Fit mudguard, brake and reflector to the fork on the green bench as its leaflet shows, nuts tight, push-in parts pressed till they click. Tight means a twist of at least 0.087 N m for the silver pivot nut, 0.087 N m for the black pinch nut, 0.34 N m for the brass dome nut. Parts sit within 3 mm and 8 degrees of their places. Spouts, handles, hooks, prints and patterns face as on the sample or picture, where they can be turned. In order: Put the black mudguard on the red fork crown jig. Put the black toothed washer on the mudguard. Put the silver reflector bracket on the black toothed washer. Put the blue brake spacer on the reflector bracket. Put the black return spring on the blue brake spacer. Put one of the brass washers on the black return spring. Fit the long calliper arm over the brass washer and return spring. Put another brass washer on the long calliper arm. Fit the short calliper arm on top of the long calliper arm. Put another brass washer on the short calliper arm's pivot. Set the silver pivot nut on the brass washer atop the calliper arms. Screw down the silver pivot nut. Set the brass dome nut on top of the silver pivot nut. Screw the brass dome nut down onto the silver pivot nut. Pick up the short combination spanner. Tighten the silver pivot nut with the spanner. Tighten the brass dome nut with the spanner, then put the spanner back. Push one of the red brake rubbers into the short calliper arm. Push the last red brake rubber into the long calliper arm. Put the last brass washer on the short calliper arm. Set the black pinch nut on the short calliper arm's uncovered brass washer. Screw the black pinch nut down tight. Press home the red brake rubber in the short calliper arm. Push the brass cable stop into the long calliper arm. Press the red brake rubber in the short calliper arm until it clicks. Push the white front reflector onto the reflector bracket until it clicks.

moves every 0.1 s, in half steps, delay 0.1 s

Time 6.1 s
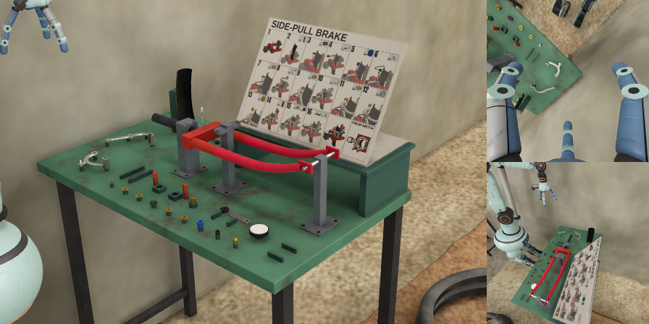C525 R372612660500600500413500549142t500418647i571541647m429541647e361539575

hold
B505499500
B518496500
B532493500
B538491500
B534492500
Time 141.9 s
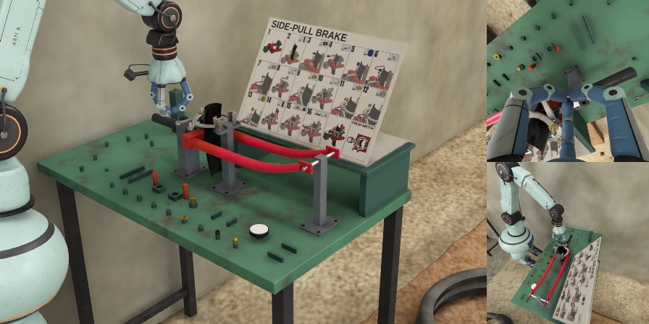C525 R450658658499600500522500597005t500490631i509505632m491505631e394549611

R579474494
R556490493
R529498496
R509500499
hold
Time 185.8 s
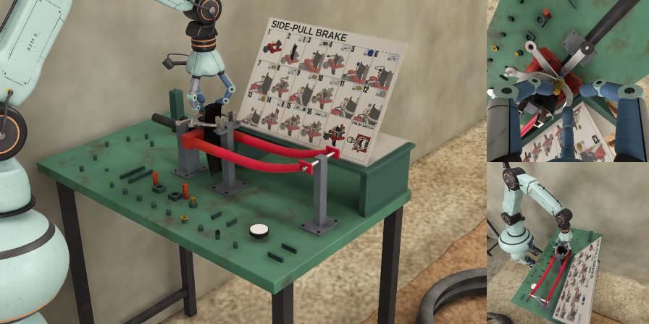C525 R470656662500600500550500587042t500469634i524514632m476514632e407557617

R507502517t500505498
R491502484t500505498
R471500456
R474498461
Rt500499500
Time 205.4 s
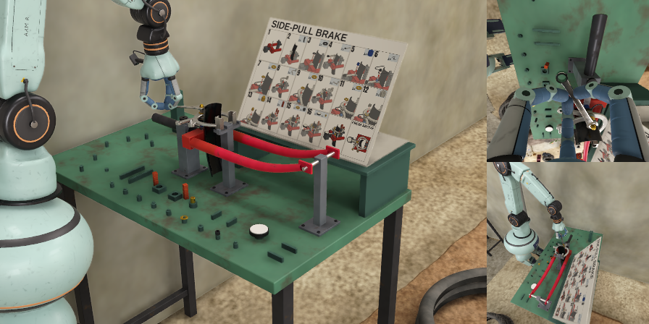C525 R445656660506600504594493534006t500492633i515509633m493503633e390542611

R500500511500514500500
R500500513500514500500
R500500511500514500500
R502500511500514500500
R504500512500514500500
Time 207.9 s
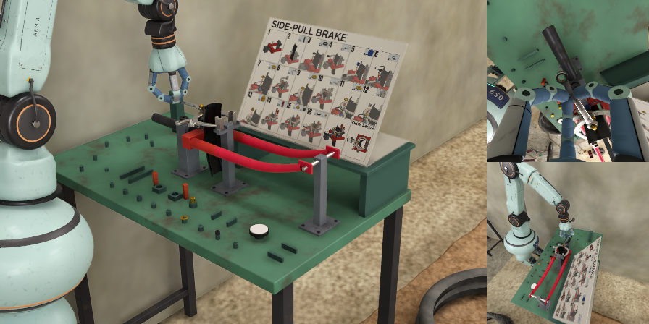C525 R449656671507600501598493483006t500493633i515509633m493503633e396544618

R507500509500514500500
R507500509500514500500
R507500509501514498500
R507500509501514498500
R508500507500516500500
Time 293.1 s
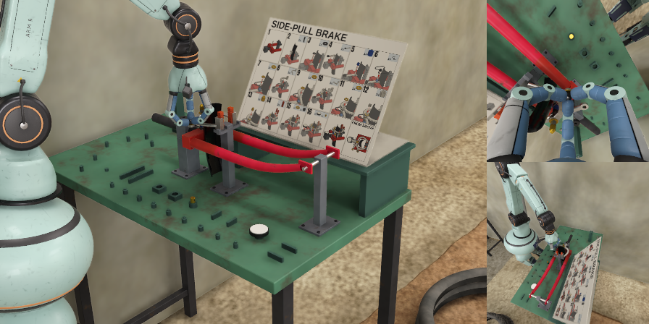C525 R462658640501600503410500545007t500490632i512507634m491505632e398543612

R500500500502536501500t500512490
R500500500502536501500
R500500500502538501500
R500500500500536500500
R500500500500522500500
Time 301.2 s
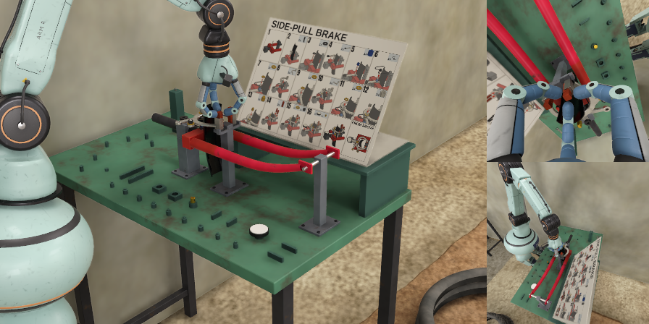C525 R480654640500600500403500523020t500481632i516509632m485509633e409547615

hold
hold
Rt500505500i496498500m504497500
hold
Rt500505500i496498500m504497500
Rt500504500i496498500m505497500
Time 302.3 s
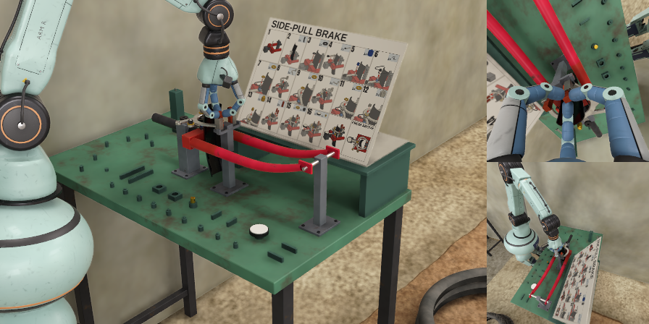C525 R480654640500600500403500523009t500486632i509505632m489507632e409548615

hold
Rm516489487
Ri487492489
Rt500513491m517489486
Ri486492488m517488485
Rt500514489i484491486m519487483
R500504500t500516488i482490483m521486480
R500508500
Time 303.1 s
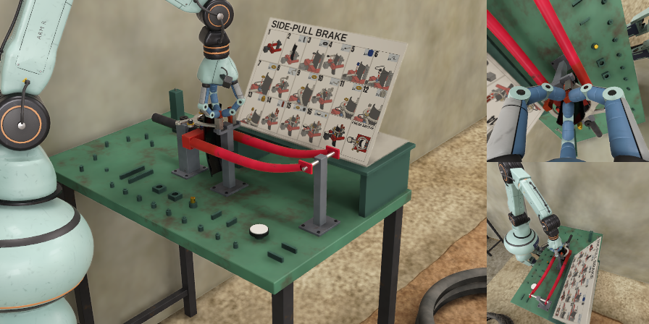C525 R480654640500600501403500523008t500487632i509505632m489507633e409548615

R500512500
R498516499
R500518500
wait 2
R500506500
R500498500497500501500
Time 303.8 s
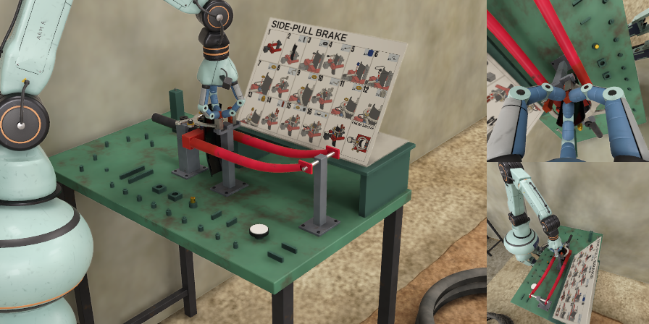C525 R480655640501600501403500523008t500487632i509505631m489507632e410548615

R500498500
hold
hold
R500498500
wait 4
R500496500
hold
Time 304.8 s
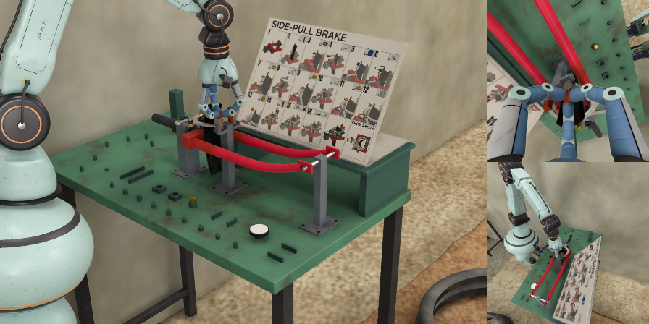C525 R480654640500600500403500523008t500487633i509505632m489507633e409548615

hold
hold
R500504500
R500508500
R500512500
R499514497
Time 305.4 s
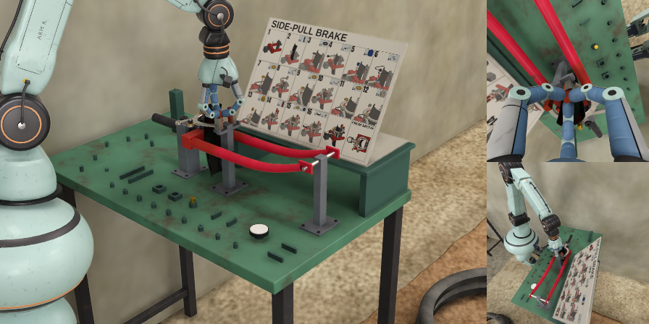C525 R480654640500600500403500523008t500487633i509505631m489507633e409548615

hold
R500512500
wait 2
R500504500
R500498500
R500496500
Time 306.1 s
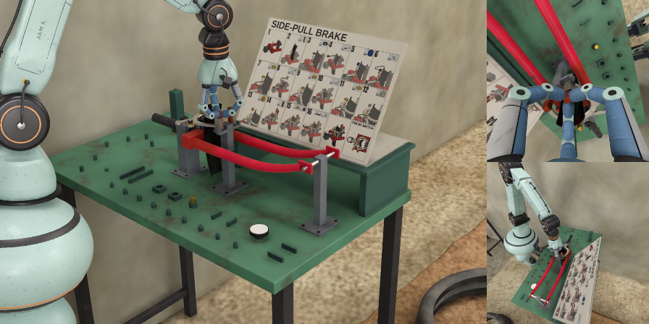C525 R480654640500600500403500523008t500487632i509505631m489507632e409548615

hold
hold
Rt500509494i490494492m512493491
Rt500501500i500500501m501500500
Rt500498500i502501500m498501500
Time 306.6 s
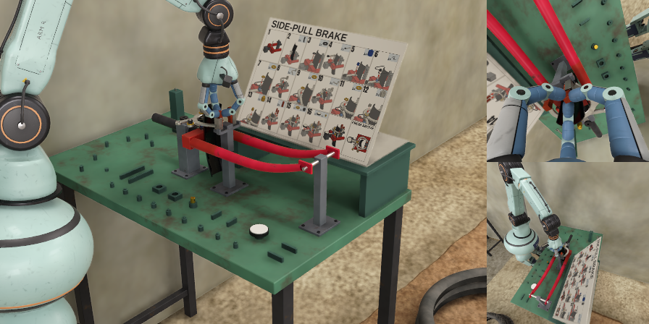C525 R480654640500600500403500523008t500487633i509505632m489507633e409548615

Rt500495500i504502500m496502500
hold
Ri503502500
Ri503502501
hold
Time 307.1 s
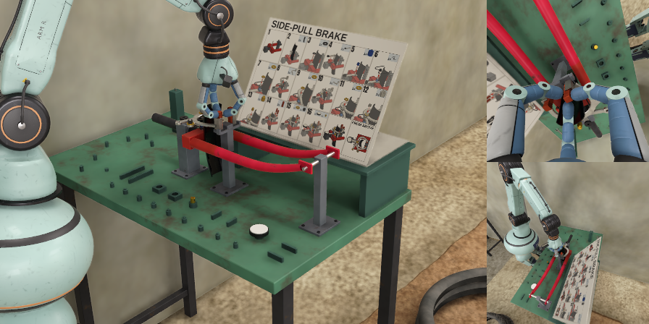C525 R480654640500600500403500523017t500482633i513507632m485509633e409548615

R500492500t500501500
R500478500500504500500
R495474496500522500500
R487482489500548500500
R475494476499568502500
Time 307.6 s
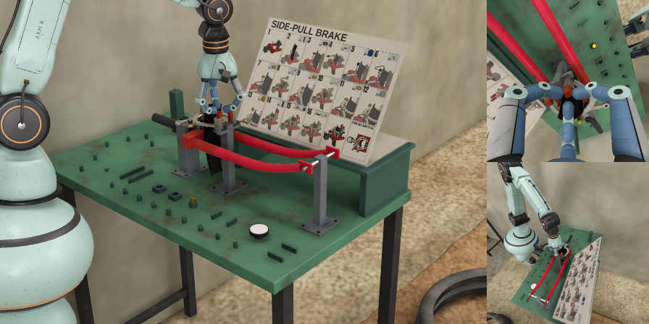C525 R479650639500600500404500529018t500483633i515508633m485509633e407547614

R460504462499574502500m500499499
R452514455499576502500
R451526453499574502500
R455538454499576502500
R460550458499576502500
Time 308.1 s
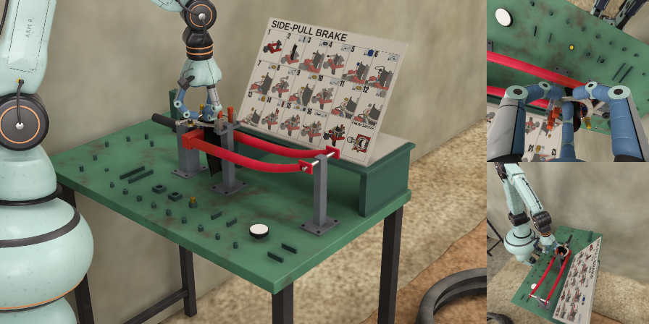C525 R469653630499600500443499582018t500483633i515508633m485508632e400543610

R468556465499576502500
R475562470499576502500
R481566476500576500500
R487568483500574500500
R494566487502574501500
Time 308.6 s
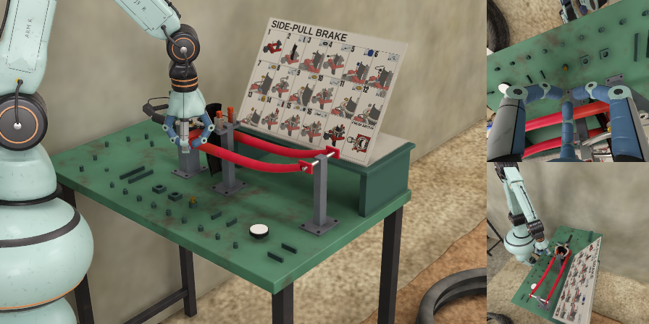C525 R461666621498600501504499600018t500483633i515508633m485508632e402544610

R499566491502576501500
R501562496500576500500
R503556499500574500500
R504548501503574499500
R506540502503574499500
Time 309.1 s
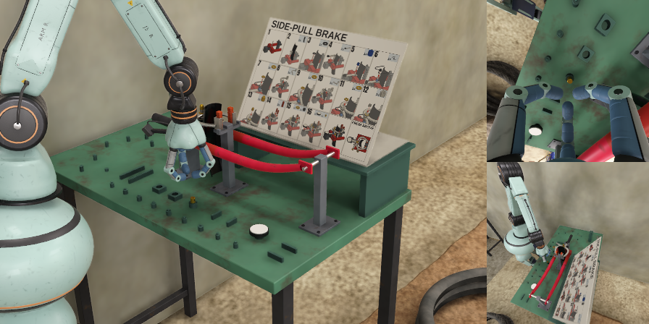C525 R461685619499600503572499569018t500483633i515508633m485508632e415549613

R505532504502574501500
R503526503500574500500
R503518503501572498500
R501512503501570498500
R500506500501554498500
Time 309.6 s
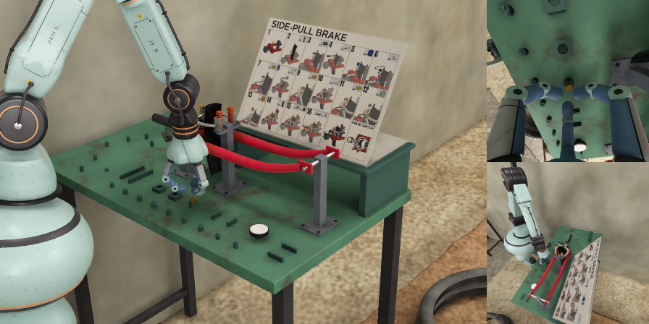C525 R462693619502600504599498514018t500483633i515508633m485508632e422553615

R500502500501526498500
hold
hold
R502512501500498500500
R501526503502496501500
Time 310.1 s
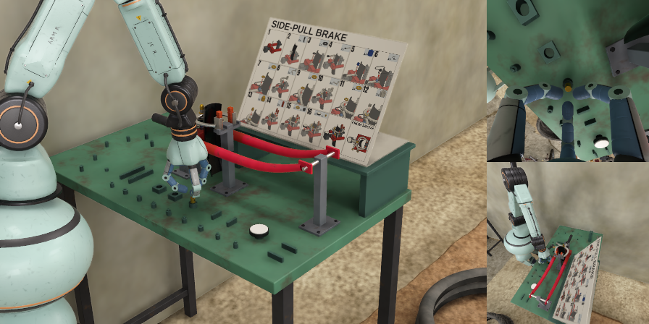C525 R462694620504600503598497483018t500483633i515508633m485508632e422554615

R501530503
R502524501
R500514500
R500504500498500499500
hold
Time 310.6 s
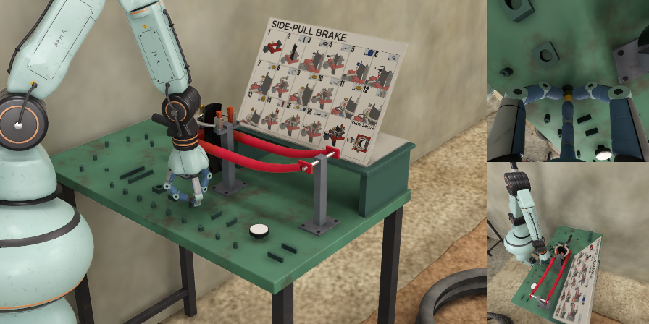C525 R462700620503600504599497484018t500483633i515508633m485508632e428557616

hold
Rt500505500i496498500m504498500
hold
Rt500505500i496497500m504498500
Rt500505500i496497500m504498500
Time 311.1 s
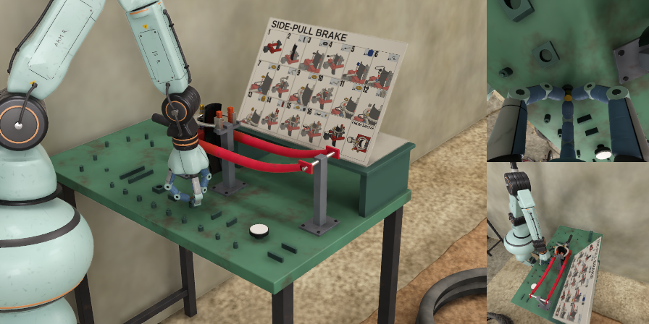C525 R462700620504600503599497484012t500487633i512507633m488507632e427557617

Rt500500499i499499499m501500500
Rt500503497i495497496m505497497
Rt500506494i490494491m509494492
Rt500509494i487493490m512493490
Rt500507496i490495493m509495493
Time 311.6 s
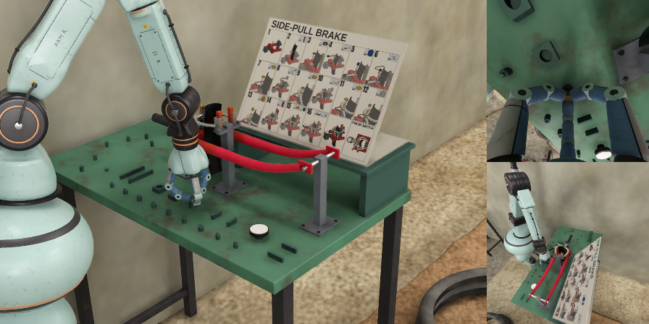C525 R462700620504600503599497484007t500489632i510506632m490506632e427557617

Rt500505497i492496495m507496495
hold
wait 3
R501502503
hold
hold
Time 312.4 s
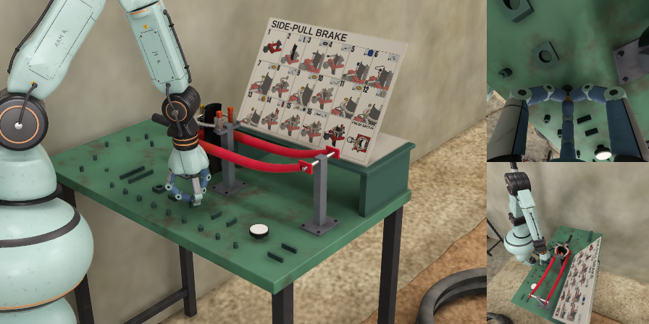C525 R462701620504600503599497484007t500489632i510506632m490506632e428558617

hold
R497488497
R491472495
R481454489
R471440485
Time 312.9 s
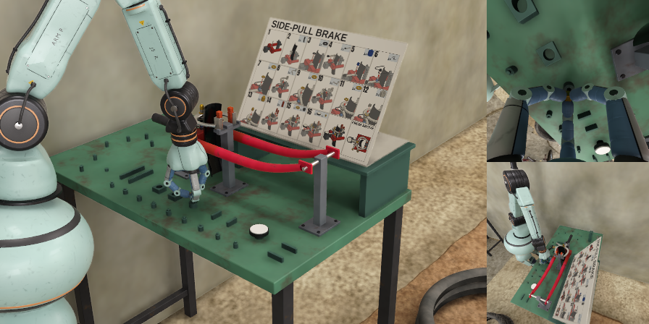C525 R461697619504600504599497484007t500489632i510506632m490506632e425556616

R466426488
R463416495t500506496i491495494m508495493
R465408509499502502500t500507495i490494493m510494492
R472408524t500508495i489494492m511494492
R481410540
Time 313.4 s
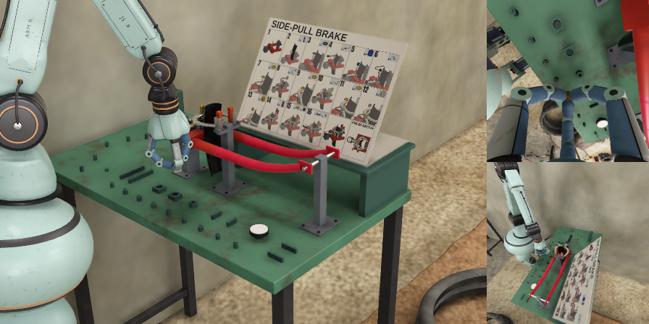C525 R452675619504600504599497483007t500489632i510506632m490506631e401544610

R490420552
R498430565
R506440579502502501500
R512458583
R517474581
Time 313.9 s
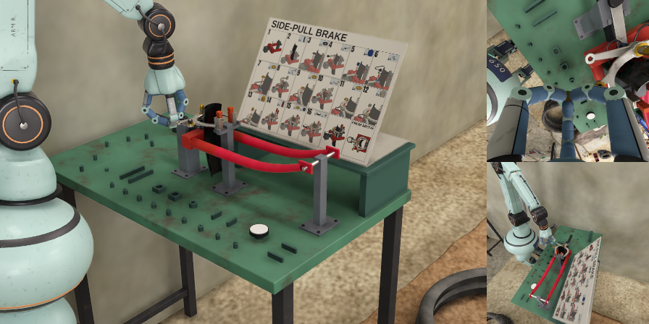C525 R451655636504600503598497483007t500489632i510506632m490506632e385540606

R517490566
R513502545
R506504524t500506496i491495494m509494493
Rt500505497i493496495m507495494
hold
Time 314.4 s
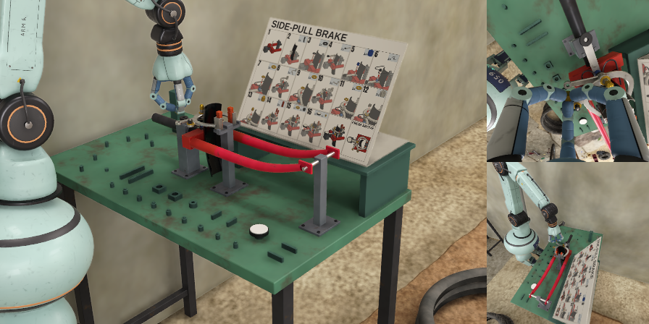C525 R454654648504600504598497482007t500489632i510506632m490506632e391541609

hold
hold
hold
R500504500500502500500
R500508500498504499500
R502510501
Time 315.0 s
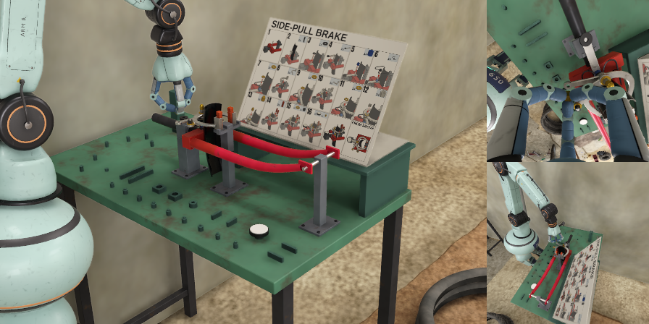C525 R454654648504600504598497481007t500489632i510506632m490506632e391541609

R502512501500504500500
R500512500500504500500
R500512500498504499500
R499510502
R499510502
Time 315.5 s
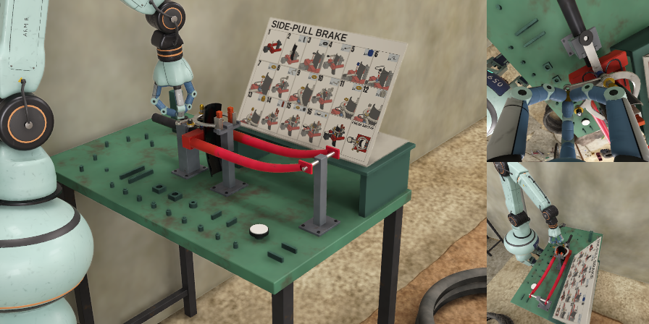C525 R454657648504600502598496478007t500489632i510506632m490506632e392542611

R500512500
R500512500
hold
hold
hold
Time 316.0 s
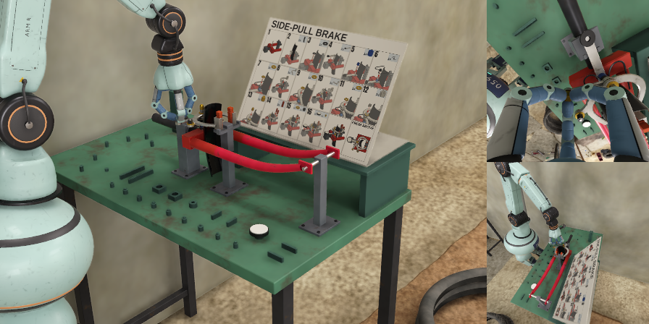C525 R454660649504600502598496478007t500489632i510506632m490506631e394542612

R500506500t500509494i488493491m512493490
R500512500t500512491i484490487m516490485
R500514500t500513490i482490485m518489484
R500518500499500502500t500515489i480488483m519488482
R500520500t500517487i478487479m522488480
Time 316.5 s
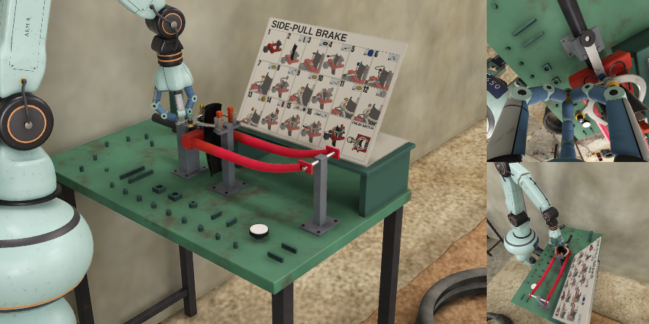C525 R454660649505600503598496478007t500489631i510506631m490506631e394542612

Ri477487478m522487479
Rt500518487
hold
hold
R500522500
R500524500
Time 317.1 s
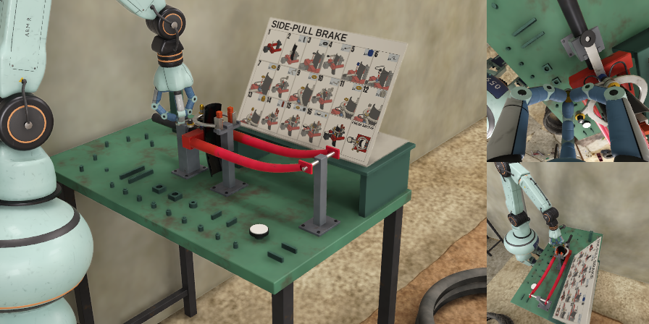C525 R454660649504600503598496478007t500489631i510506631m490506630e395543612

R500526500
R500528500
hold
R500528500
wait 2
R502512501
R502498501
R500496500
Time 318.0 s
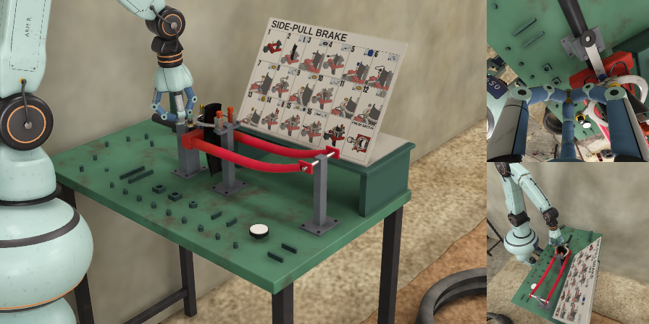C525 R454660649504600502598497478007t500490631i510506631m490506630e395543612

hold
Rt500516487i478487479m521487480
Rt500514488i480488481m519488482
Rt500510493i486492489m513492490
Rt500504498i495497497m505497497
R500500500t500499500i501500500m499500500
Rt500497500i503502500m497502500
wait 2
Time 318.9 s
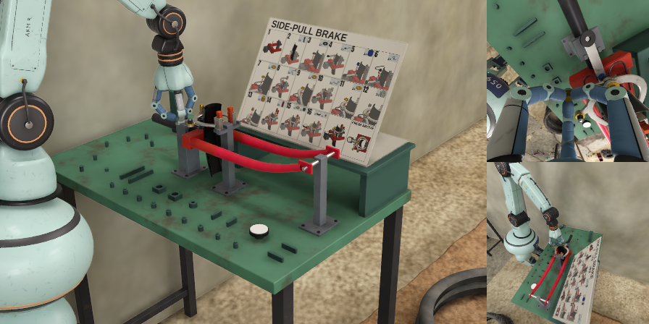C525 R454660649504600502598497478010t500488632i512507632m489507632e394543612

Rt500498500m501500500
Rm500500501
R500498500
R502486501500498500500i500500501m499500501
R504472499500492500500t500499501
R517468493499470502500
R535470485499446502500
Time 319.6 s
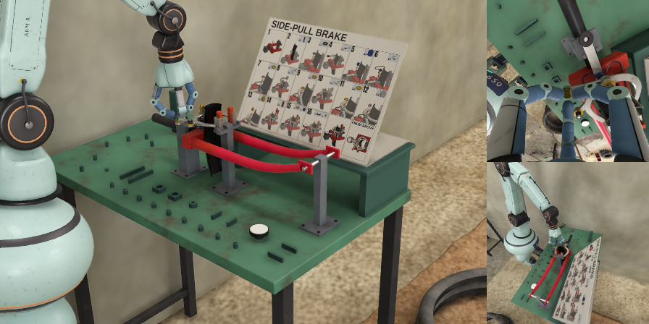C525 R454657649504600502598497481014t500485632i513508633m487508632e393542611

R561470479497432501500
R575470474497430503500
R582474472495428502500
R580480472496426501500
R561492479498434499500
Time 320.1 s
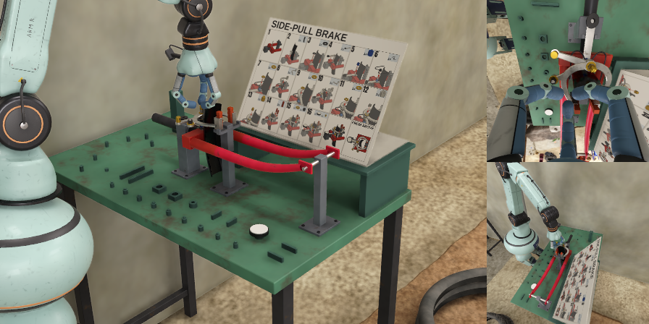C525 R470649643500600501592499539015t500484633i513508633m487508633e400544613

R538500488498442499500
R519504494498464499500
hold
hold
hold
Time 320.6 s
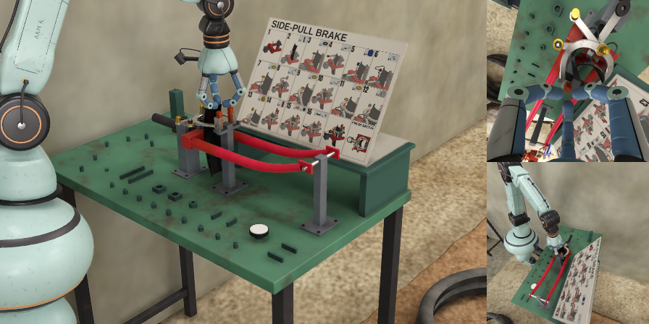C525 R480648640500600500569500573015t500484633i513508633m487508633e407546614

hold
R500504500t500505500i496497500m504497500
R500508500
R498510499t500505500i495497500m504497500
R498510499498498499500t500505500i495497500m505498500
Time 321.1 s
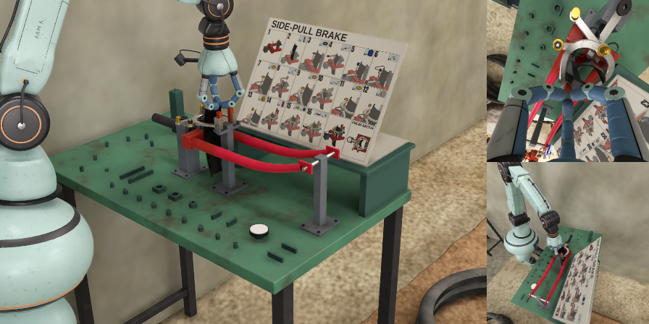C525 R480649640500600500569500573008t500488633i511506633m490506633e407547614

R500510500t500505500i495497500m505498500
R500510500500500500500t500505500i495497500m505498500
R500510500t500503498i496498497m504498497
R500510500t500504497i495497496m504497496
R500514500t500511492i486492488m513492488
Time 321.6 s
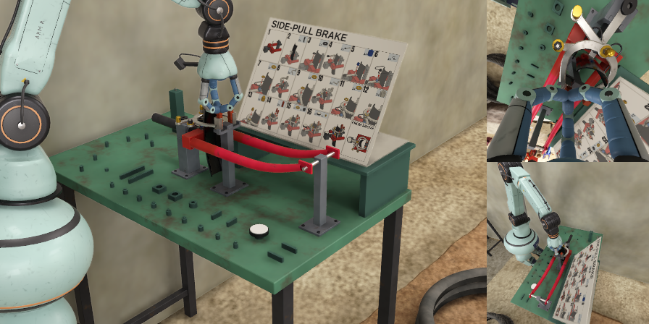C525 R480651640500600500568500573000t500493633i507504634m493504634e408547614

R500514500t500517486i478487479m521487479
R500514500t500521482i474485472m525485472
Rt500519484m524485475
Ri475486474
hold
R501508498
R501492498
R500476500
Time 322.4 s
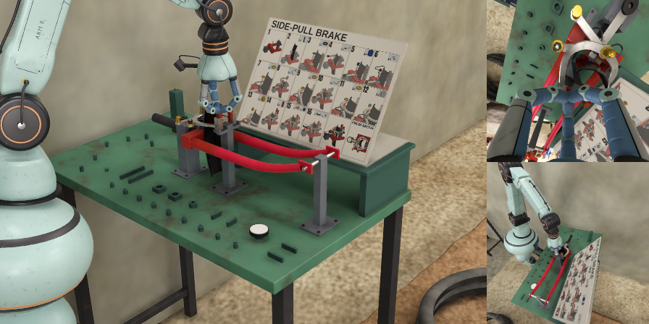C525 R479652640500600500568500573000t500495632i506503632m495504632e408547615

R500476500m524486474
Ri475486473
R500498500
hold
R501498498t500518484i476486474
R500496489500498500500t500509491i485491484m514491484
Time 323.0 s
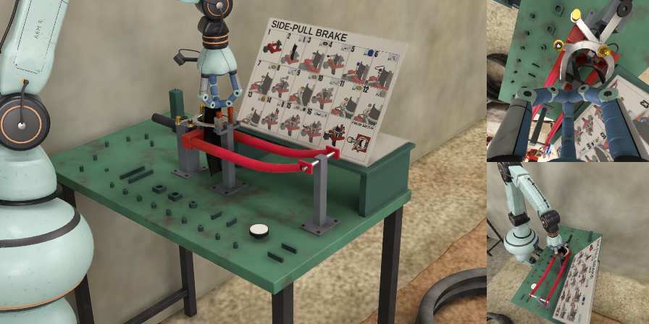C525 R479648640500600499568500573000t500495632i506503632m495504632e407546614

R500494477500496500500t500491499i504503496m495502496
R503502452500494500500t500480500i520512500m480512500
R504514429500492500500t500478502i521514502m478513502
R509526412500492500500t500482502m483510503
R513536407500494500500t500491501i507504501
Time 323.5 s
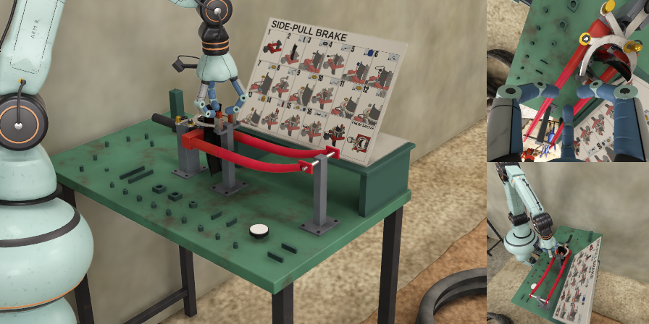C525 R480650628500600500564500577036t500474632i523514632m477513632e406545611

R518544411498496499500t500497500
R522550410498496499500m500500501
R528556417498494499500t500501500m500499500
R531560420
R535564428498496499500
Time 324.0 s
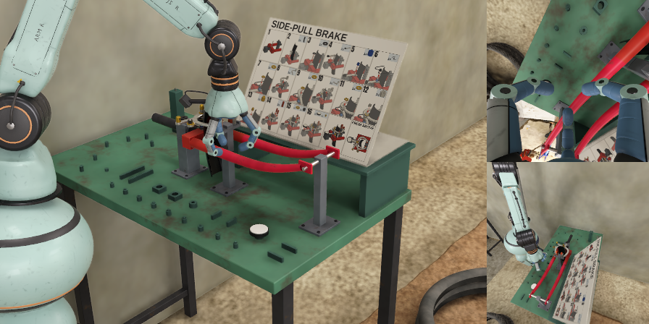C525 R486663604500600500561500580046t500469633i526516633m473515633e415548607

R538566435500496500500
R543574439500494500500
R543576445498494499500
R542582456498496499500
R536580466499496497500
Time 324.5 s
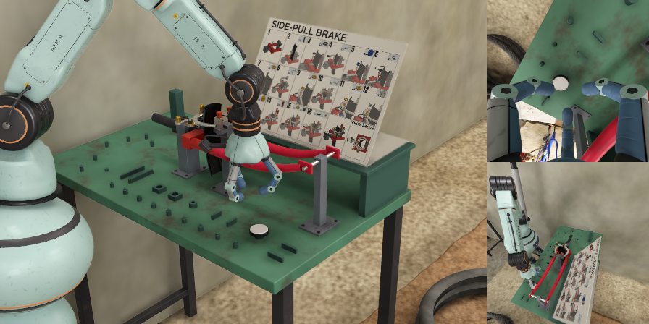C525 R497682587499600500557501582046t500469633i526516633m473515633e434558600

R525566479499496497500
R512548490499496497500
R505526498
hold
R499500502500500500500
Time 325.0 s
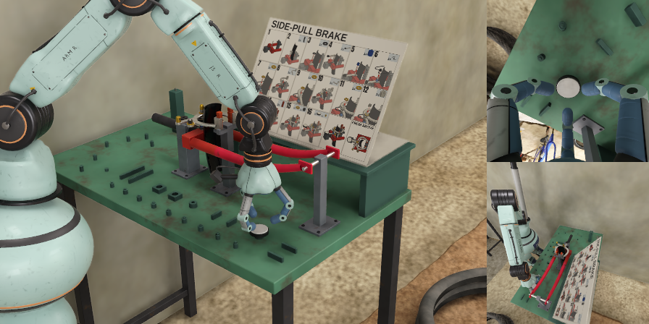C525 R502695583500600499555500584045t500469633i527516633m473515633e445568597

hold
R498502499
R498514499
R496526501
R497530501502500501500
R500526500
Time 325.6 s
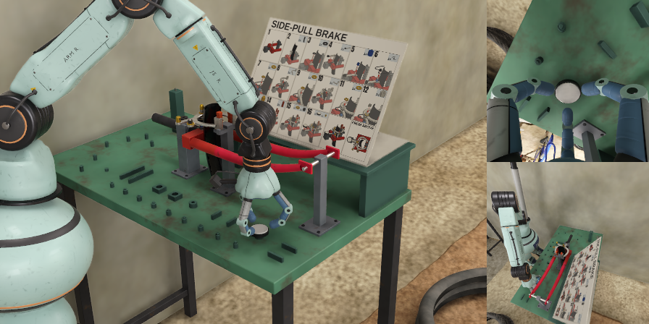C525 R501699583500600500554500584045t500469633i527516633m473515633e446570597

R500516500
hold
hold
hold
Rt500508500i496497500m504498500
hold
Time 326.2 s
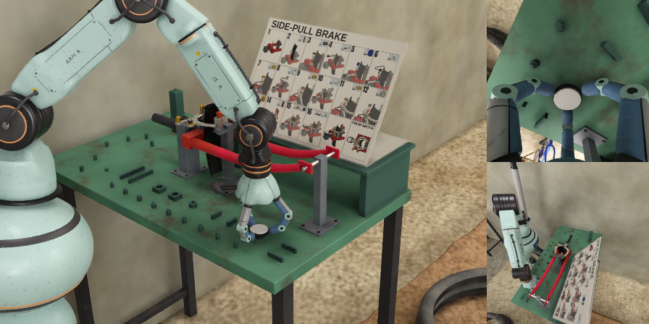C525 R501702584500600500555500584045t500469633i527516633m473515633e448572596

Rt500503500i495497500m502500500
Rt500502498i496498498m504498498
R500500500t500508495i489494493m511493493
Rt500513492i483490488m517489489
Rt500514493i483490489m518489489
